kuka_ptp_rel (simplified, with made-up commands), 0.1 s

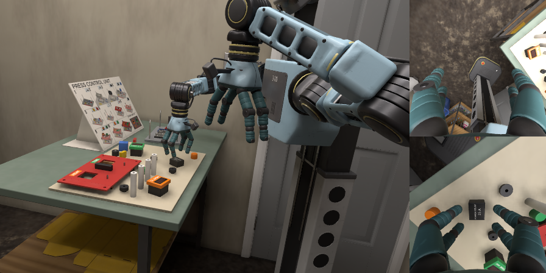R joints 70 53 -82 122 -104 90 -152, 386 -162 868, -1 0 -100, 75 66 0, 52, tips 19 -34 131, 19 34 131, -19 34 131, -19 -34 131. L joints 130 85 -96 133 -63 112 -9, 301 301 1091, 0 0 -100, 48 -88 0, 112, tips 19 66 131, 19 -66 131, -19 -66 131, -19 66 131. Torso joints 670. Base. Camera 455 878 1237, -15 -95 -28, -99 13 9

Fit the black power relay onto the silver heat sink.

R: GRIP(51.9)
